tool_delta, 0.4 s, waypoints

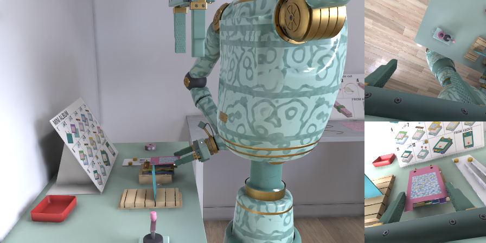R -22 464 1247, -93 36 -4, -4 0 100, 79. L 11 29 638, 0 100 0, -24 0 97, 110. Base. Camera 1321, 0 25 97, 100 1 0

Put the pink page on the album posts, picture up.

R507500525500499500495 L501500500 B500500500
